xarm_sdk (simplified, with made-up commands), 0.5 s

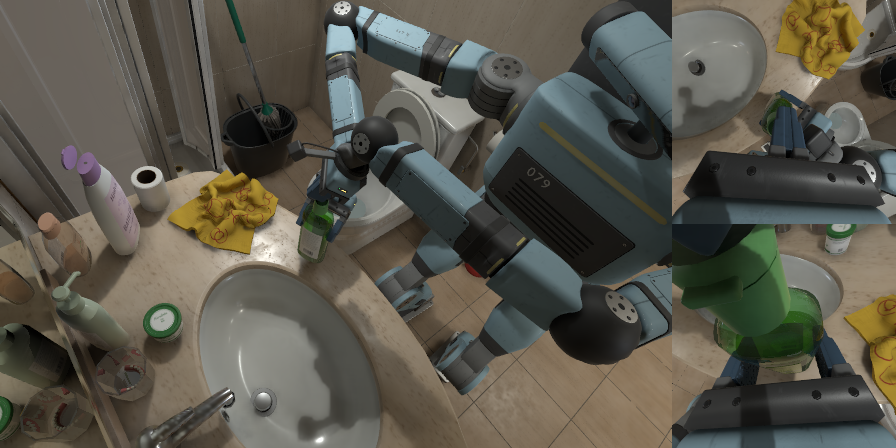R 538 -284 1028, 79 36 -50, 42 -91 0, 65. L 545 -293 1153, 33 -28 -90, -64 -77 0, 0. Camera 869 43 1755, -43 -36 -83, -79 60 15
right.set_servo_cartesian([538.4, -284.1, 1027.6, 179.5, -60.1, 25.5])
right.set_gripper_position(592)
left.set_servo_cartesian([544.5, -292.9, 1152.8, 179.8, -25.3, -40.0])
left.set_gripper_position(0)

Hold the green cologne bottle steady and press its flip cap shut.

right.set_servo_cartesian([540.7, -285.0, 1035.1, 180.0, -59.9, 24.5])
right.set_gripper_position(501)
left.set_servo_cartesian([534.6, -274.1, 1176.8, 179.9, -25.1, -40.1])
